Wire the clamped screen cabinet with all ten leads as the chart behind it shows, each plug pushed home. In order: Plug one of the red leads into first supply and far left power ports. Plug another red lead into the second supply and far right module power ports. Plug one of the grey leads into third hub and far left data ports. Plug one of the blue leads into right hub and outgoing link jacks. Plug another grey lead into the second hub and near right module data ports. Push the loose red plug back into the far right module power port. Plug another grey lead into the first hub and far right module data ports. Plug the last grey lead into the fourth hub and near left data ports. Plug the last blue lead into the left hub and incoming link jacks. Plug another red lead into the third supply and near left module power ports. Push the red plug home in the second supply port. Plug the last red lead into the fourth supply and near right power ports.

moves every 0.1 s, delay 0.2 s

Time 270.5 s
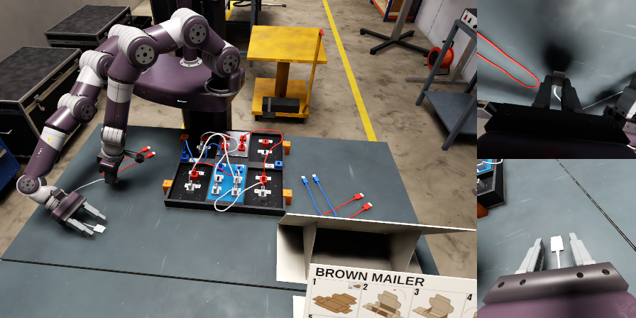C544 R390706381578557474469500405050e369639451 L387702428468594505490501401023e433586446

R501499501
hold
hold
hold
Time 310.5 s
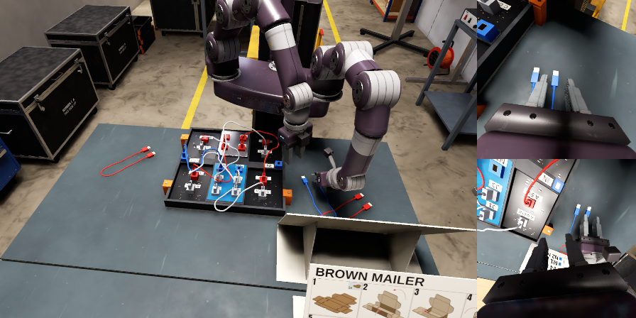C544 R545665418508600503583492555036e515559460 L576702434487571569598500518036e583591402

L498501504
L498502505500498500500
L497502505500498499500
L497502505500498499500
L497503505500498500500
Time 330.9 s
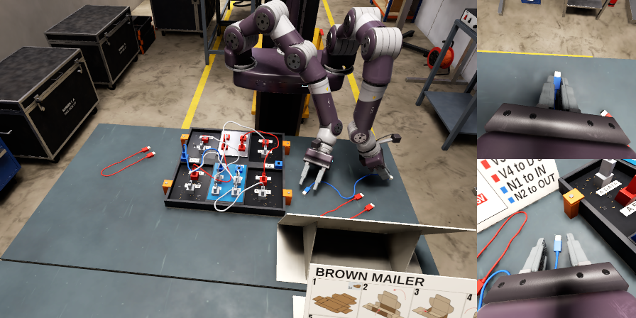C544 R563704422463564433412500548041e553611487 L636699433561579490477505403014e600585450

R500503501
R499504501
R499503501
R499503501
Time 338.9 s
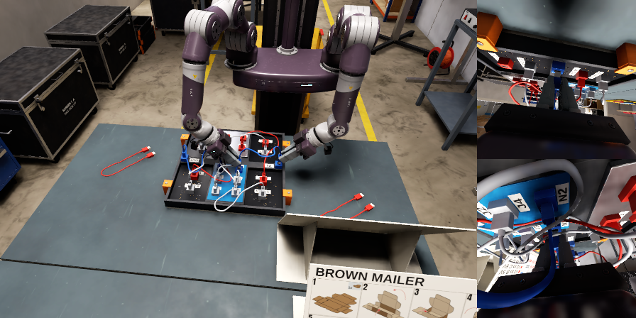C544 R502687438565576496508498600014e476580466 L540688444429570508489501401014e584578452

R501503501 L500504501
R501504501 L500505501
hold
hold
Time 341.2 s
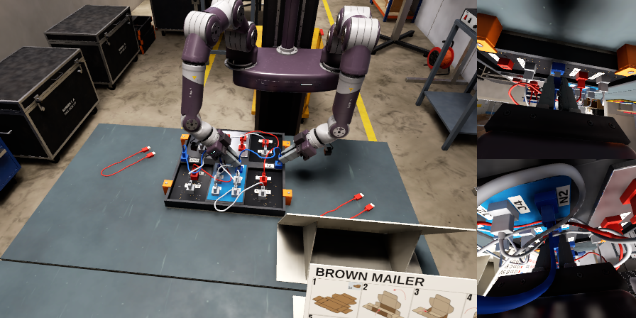C544 R502688438566575495508499600014e475581466 L540688444429570509489501401014e585579451

hold
L499502501
L499502502
L499502503
hold
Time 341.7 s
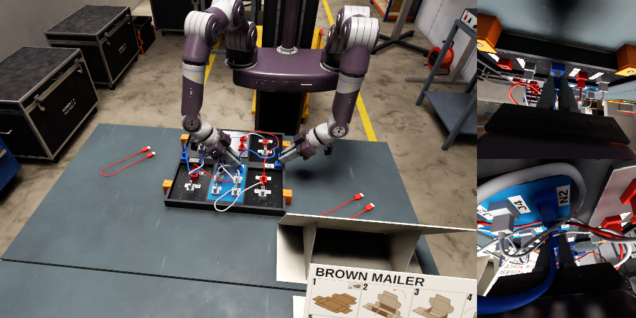C544 R502688438565576496508499600014e475580466 L540688444429570508489500401014e584579451

L500502503
L501502504
L502502504
hold
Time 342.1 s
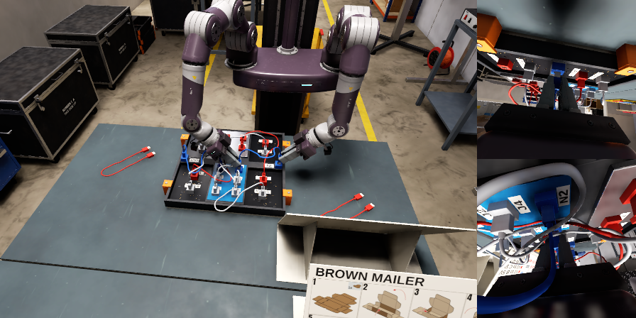C544 R502688438565575496508499600014e475580466 L540688444429570507490500401014e584579451

L503502502
hold
L503502501
L503503499
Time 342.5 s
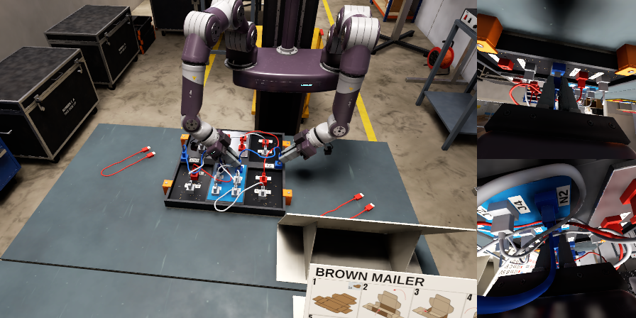C544 R502688438566575496508499600014e475580466 L541688444429570508489500401014e585579451

L503502498
L502502497
L501502497
L500502496
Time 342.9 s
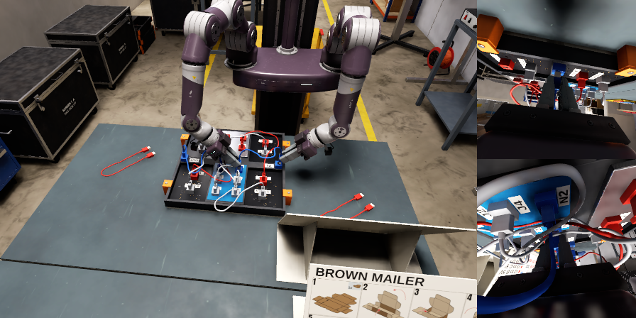C544 R502688438566575495508499600014e475581466 L541688444429570509489501401014e585579451

L499502496
R501505501 L497502497
L496502498
L496502498
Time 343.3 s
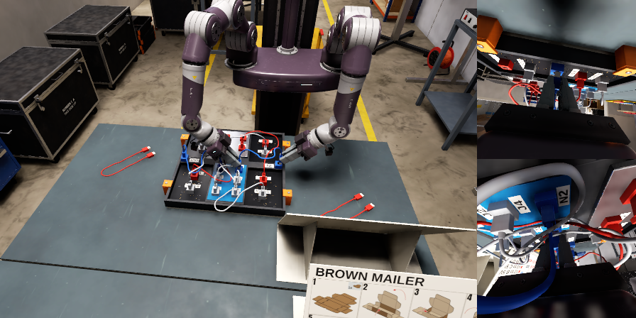C544 R502688438565576495508499600014e475580466 L541688443429570509489501401014e585579451

L495502498
L494502498
L495502499
L498502500499500500500
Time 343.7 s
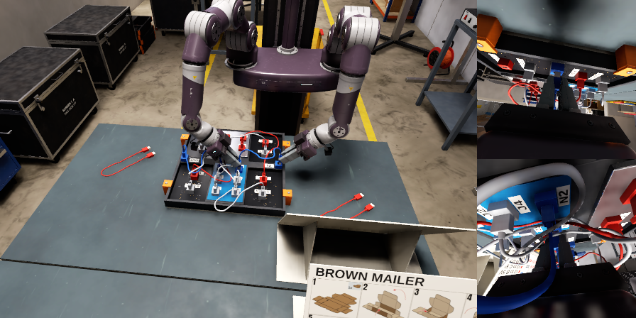C544 R502688438565576495508499600014e475581466 L540688443429570509489501401014e584579451

L500502501499501500500
L501502501500502500500
L501501502
L500502501500501499500
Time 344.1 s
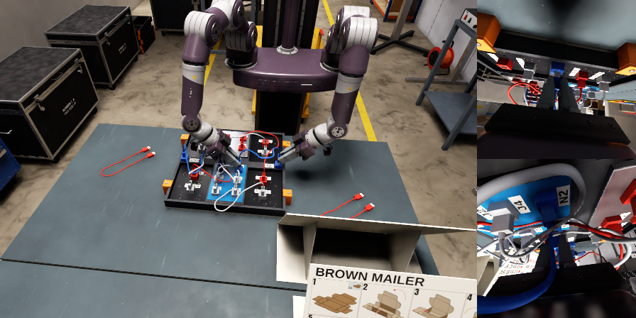C544 R502688438566575496508499600014e475581466 L540688444429570509487501401014e584579451

hold
hold
L500502501
L500503501
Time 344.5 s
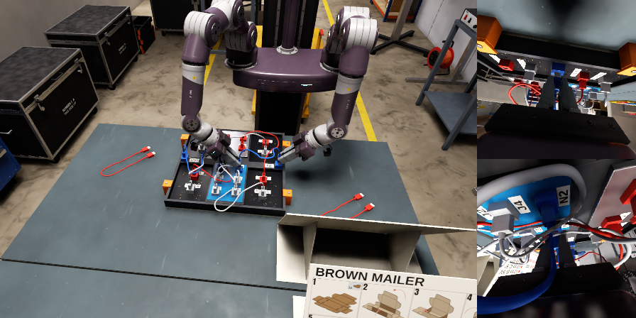C544 R502688438566575496508499600014e475581466 L540689444430570511486501401014e584579451

L500503500500501499500
L500504500499501498500
L501505501
L501505501499500498500
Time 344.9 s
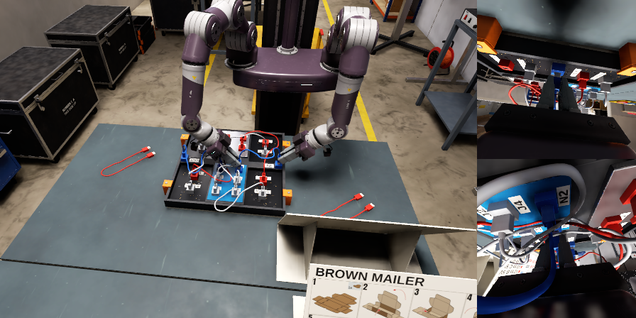C544 R502688438566575495508499600014e475581466 L540689444430570511486501401014e584579451

L501506500500500498500
hold
L501506501501499498500
L501507501
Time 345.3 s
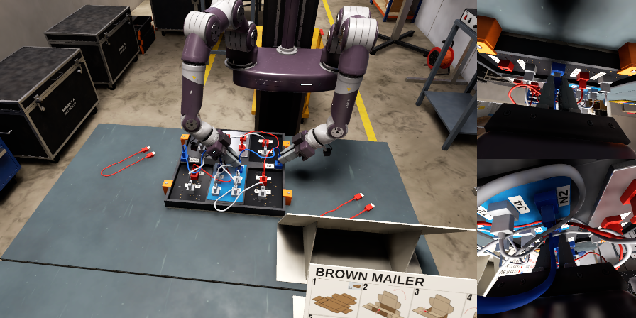C544 R502688438566575495508499600014e475581466 L540689444430570510486501401014e584580451

hold
L500505501500500499500
L500506501500499499500
L500506501
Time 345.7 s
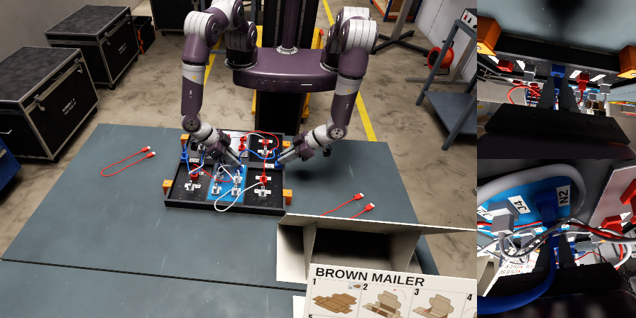C544 R502688438566575495508499600014e475581466 L540690444430570510487501401014e584580451

L500506501
L500506501500500499500
L500507501
hold
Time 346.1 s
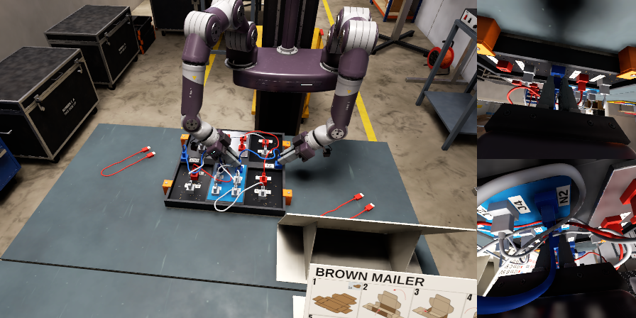C544 R502688438566575495508499600014e475581466 L540690444429570509488501401014e584581450

L500505501499500498500
L500505501
L500506501
L500507500
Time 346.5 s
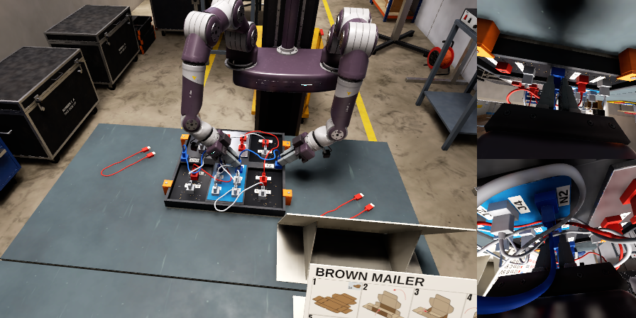C544 R502688438566575495508499600014e475581466 L540691444429570508489500401014e584582450

hold
L500508501
L500508501500499499500
L500507501
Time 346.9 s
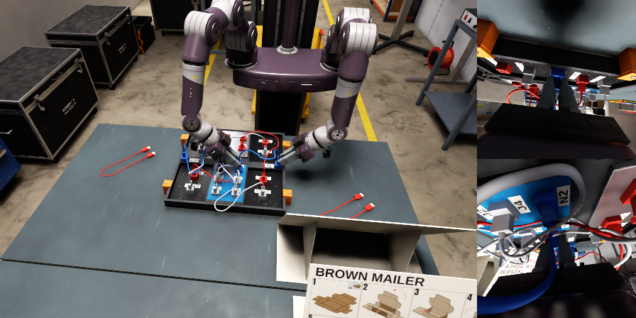C544 R502688438566575495508499600014e475581466 L540691444428569508488500401014e584582450

R500500499500500500500 L500500499500500499500
hold
hold
R501500501
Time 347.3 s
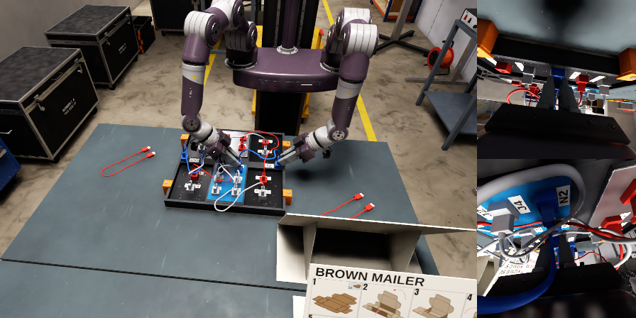C544 R502688437566575495508499600014e475581466 L540691444428569509489501401014e584582450

hold
hold
hold
hold
R501501501
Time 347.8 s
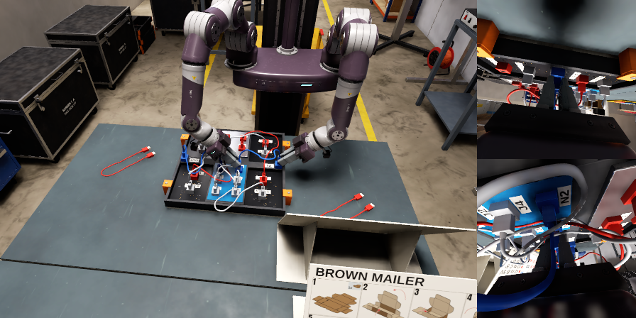C544 R502688437566575495508499600014e475580466 L540691444428569509488500401014e584582450

hold
R501502501
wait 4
R500503501
R501503501
R502502501
hold
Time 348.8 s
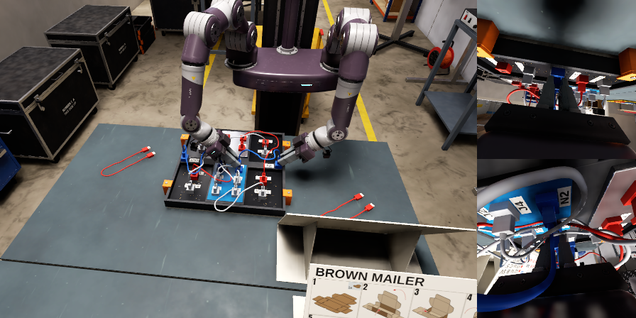C544 R502688437566575495508499600014e475581466 L540691444428569509488500401014e584582450

R501502501
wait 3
R502502501
R503502500
R502502499
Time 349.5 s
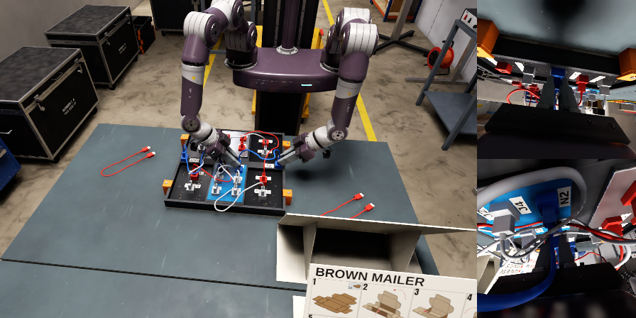C544 R502688437566575495508499600014e475581466 L540691444428569509488500401014e584582450

hold
R502502498
R501502499
hold
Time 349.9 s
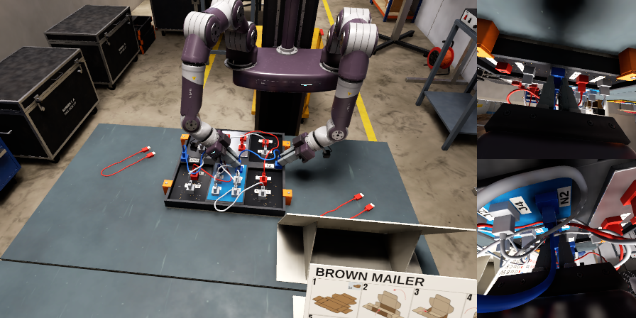C544 R502688437566575496508499600014e475581466 L540691444428569508489500401014e584582450

hold
R500502499
R500502500
R501502501
hold
R502501501
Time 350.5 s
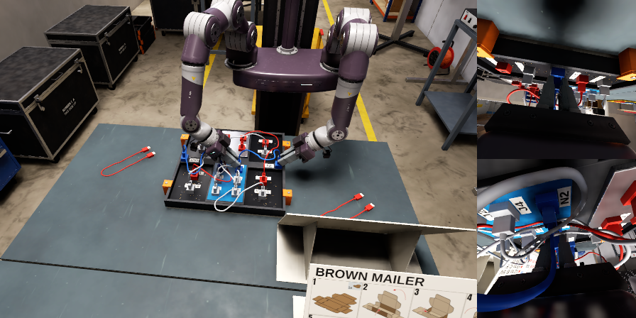C544 R502688437566575495508499600014e475581466 L540691444428569509489500401014e584582450

hold
R503502502
R504502502
R504502501
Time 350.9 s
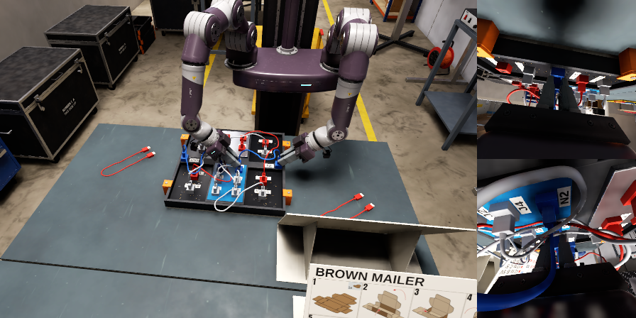C544 R502688437566575495508499600014e475580466 L540691444428569509488500401014e584582450

R505502500
R506502500
hold
R506502499
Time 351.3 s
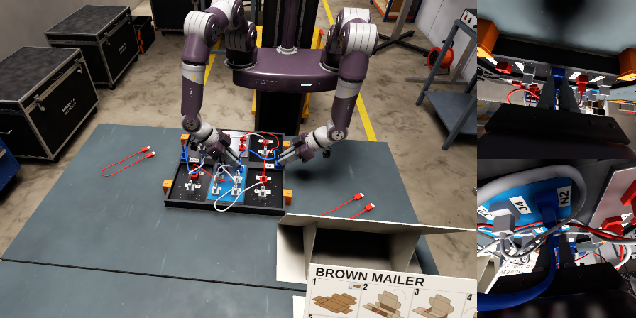C544 R502688437565576495509499600014e476580466 L540691444428569509488500401014e584582450

R504502499
R503502500
R501502501
R500502501500499500500
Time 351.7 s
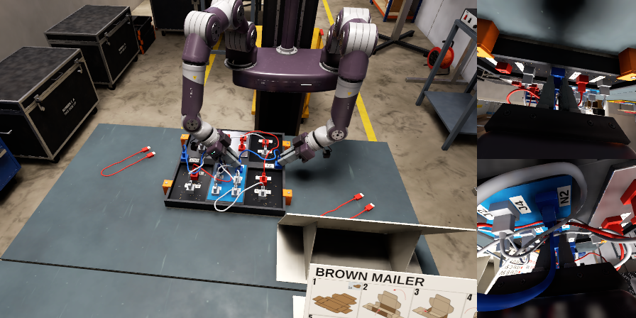C544 R502688437565576496508499600014e475581466 L540691444428569508489500401014e584582450

R499502502
hold
R502501500
hold
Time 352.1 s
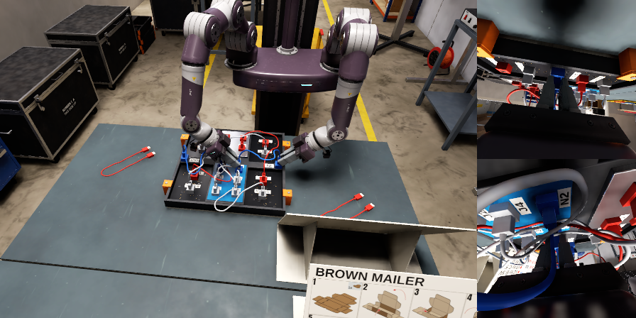C544 R502688438566575496507499600014e475581466 L540691444428569509488500401014e584582450

R502501500
R501502500
hold
R501502500
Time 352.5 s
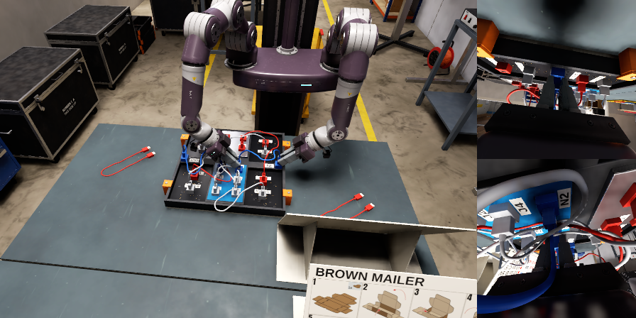C544 R502688438565576496507499600014e475581465 L540691444428569509488500401014e584582450

R501503501
R501504501500500500500
hold
R501503500
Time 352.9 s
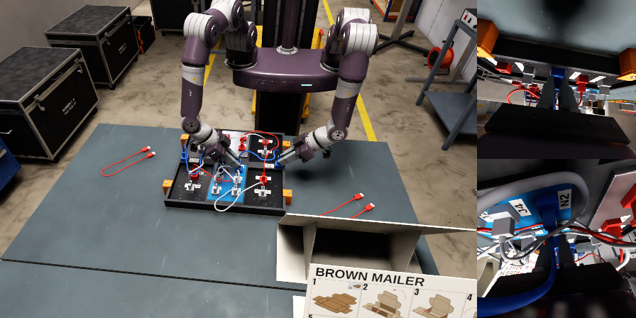C544 R502689438566575496507499600014e475582465 L540691444428569509488500401014e584582450

R501505500500500500500
R501505500
R501506501500500500500
R501506501500500500500
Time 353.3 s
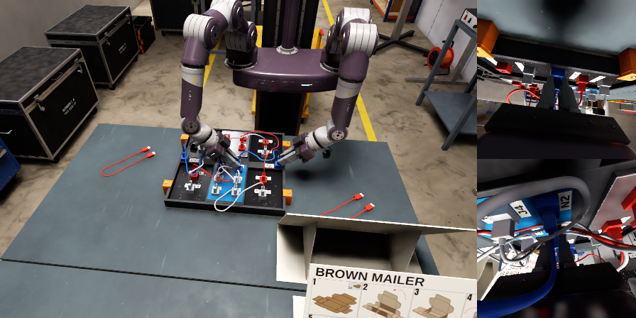C544 R502689438566575496507499600014e474583465 L540691444428569508489500401014e584582450

R501506501500500500500
R502507501500500500500
R502507501500500499500
R502506500501500499500
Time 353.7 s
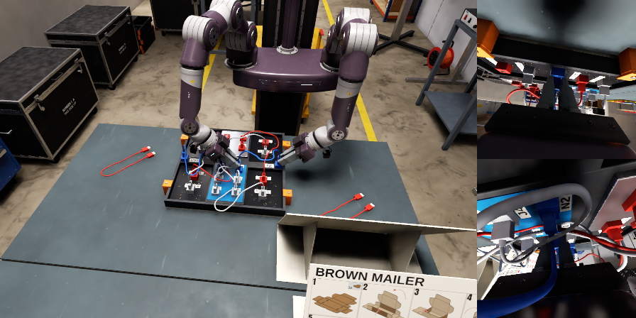C544 R502690438568573496507499600014e474584465 L540691444428569508489500401014e584582450

R502506501501500499500
R503506501500500499500
R500500500500500500500 L500500500500500500500
hold
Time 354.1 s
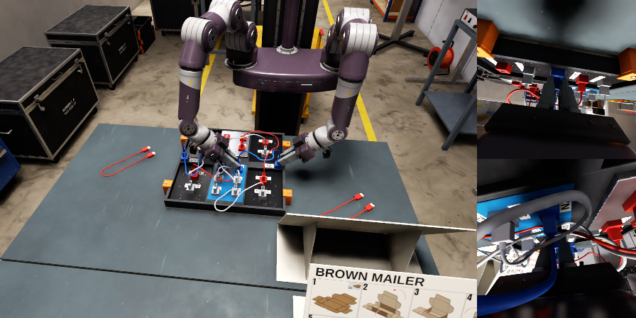C544 R501690438570571495508498600014e473585465 L540691444428569508489500401014e584582450

hold
hold
hold
hold
R500502500 L500501500
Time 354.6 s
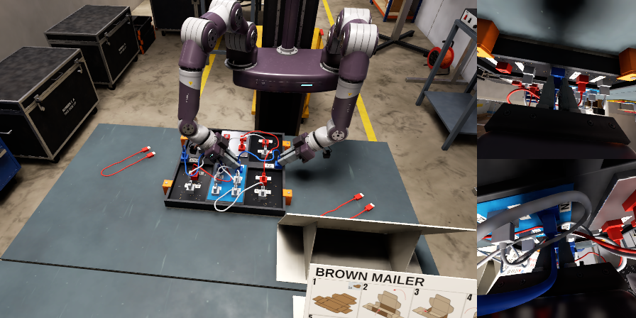C544 R501690438570572496508498600014e473584465 L540691444428569509488500401014e584582450

R500503500
R500505500 L500503500
R500507500
R501509500 L500504500
R501510500 L500505500
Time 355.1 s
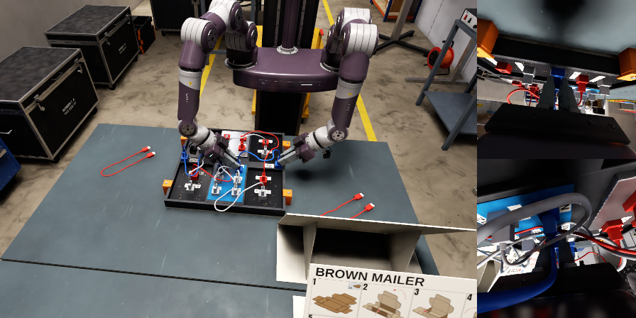C544 R501690438570571495508498600014e472585465 L540691444427568508489500401014e584583450

R500500499500500500500 L500500499500500500500
R500500499500500501500 L500500499500500499500
hold
hold
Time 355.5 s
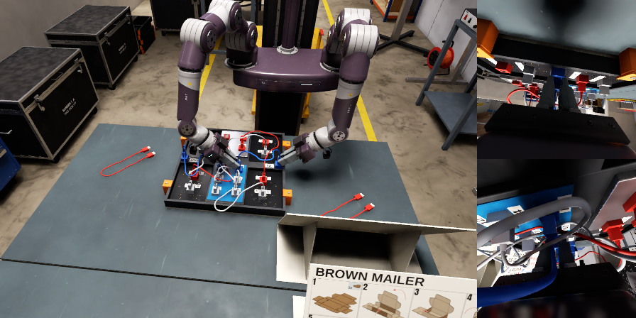C544 R501690438571571496509497600014e472585465 L540691444427568509488501401014e585583450

hold
hold
R501498500500499501500 L500500500
R501495500
R501493500
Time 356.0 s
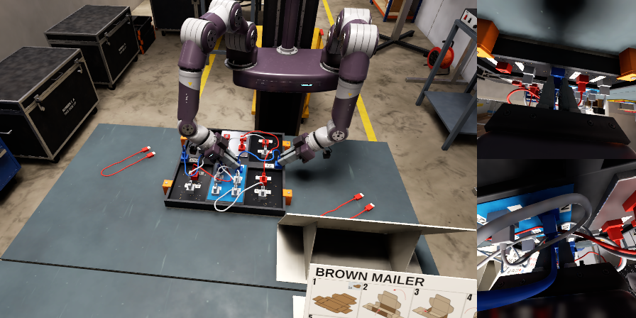C544 R501690438570572496508498600014e473584465 L540691444428568509488500401014e585583450

R500491500499500499500
R501492500
R501494501
R501496501
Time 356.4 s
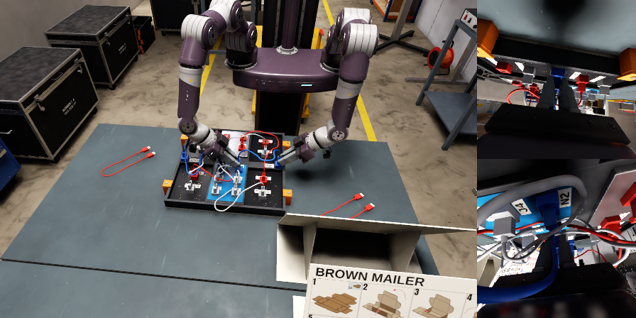C544 R501687437569572496508498600014e473582466 L540691444428568509488500401014e584582450

hold
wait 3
R500499501
R501499501500500501500
R503499501500500502500
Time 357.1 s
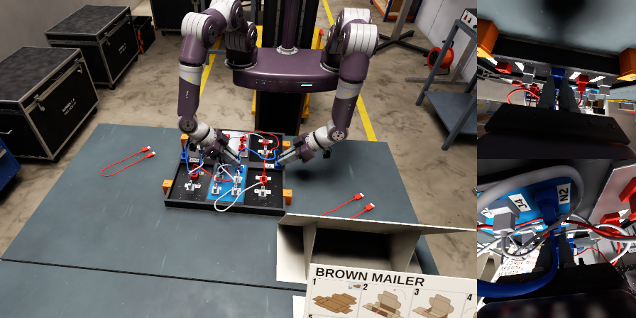C544 R502686437570572496508498600014e473581466 L540691444428568509488500401014e585582450

R505498500500500503500
R506498500499500503500
R506499501499500503500
R506499501500500503500
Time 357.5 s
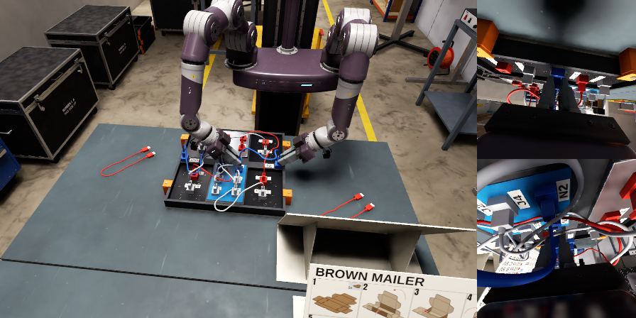C544 R503686437567574496508499600014e476579466 L540691444428568509488500401014e584582450

R505499501500501503500
R503501501
R501503500
R499503500
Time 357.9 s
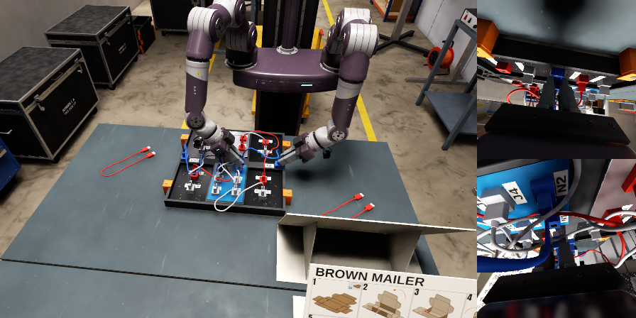C544 R505686438564577495509499600014e478578466 L540691444428568509488500401014e584582450

R496501501
R495499502
R494499502
R494499501
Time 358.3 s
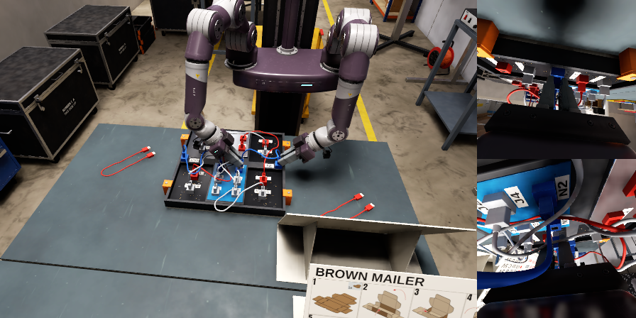C544 R504687438564577495509499600014e477578466 L540691444428568509488500401014e585582450

R495499501
R495499501
R495500501
R495500501
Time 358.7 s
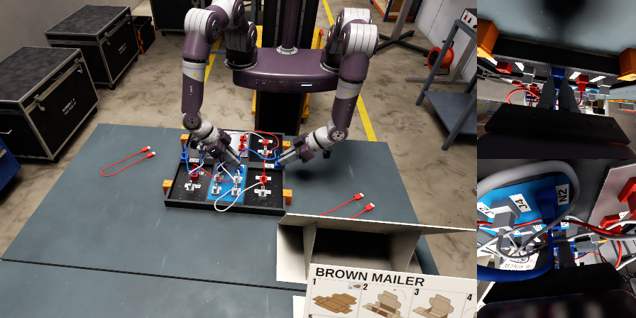C544 R501687438564577495509499600014e475579467 L540691444428568509488500401014e585582450

R498499500
R503499500
R506499500
R506499500
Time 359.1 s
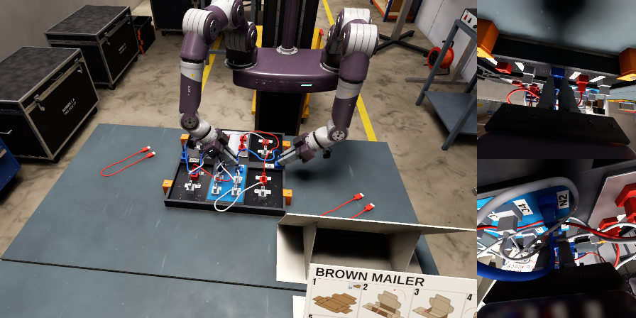C544 R500687438564577495509499600014e475579467 L540691444428568509488500401014e585582450

hold
hold
R501501501
R501502501
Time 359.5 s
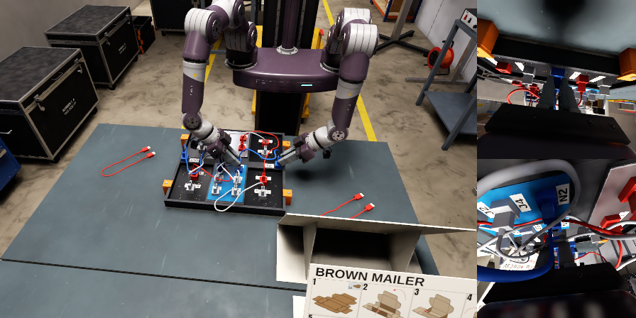C544 R502687438564577495509499600014e476579466 L540691444428568509488500401014e585582450

R500503501
R500503500
R500502500
hold
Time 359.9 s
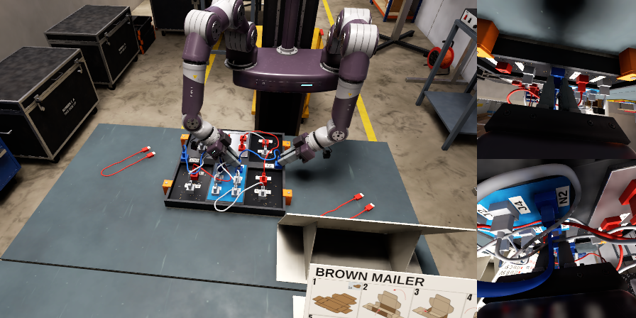C544 R502688438564577495509499600014e476580466 L540691444428568509488500401014e585582450

hold
R500501501 L500501500
R500503501
R500505501 L500502500
R500506501 L500503500
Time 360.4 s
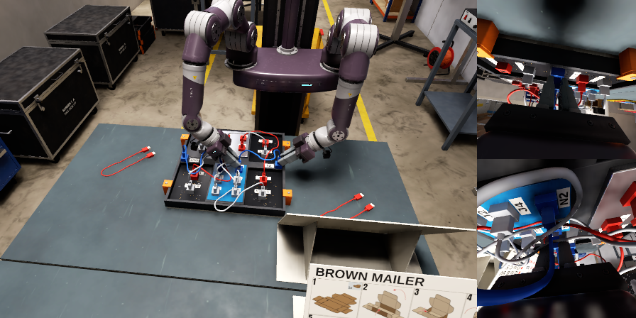C544 R502689438564576495509500600014e475580466 L540691444427568509488500401014e585583450

R500506500 L500504500
R500507500 L500505500
R500507500 L500505500500500498500
hold
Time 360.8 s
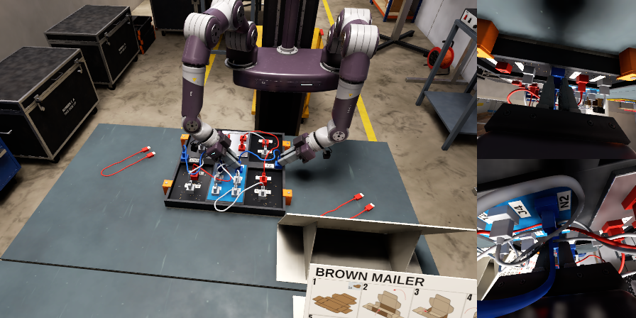C544 R502690438565576495509500600014e475582465 L540691444427567508488500401014e585583450

R500504501
hold
hold
R501502500 L500503500
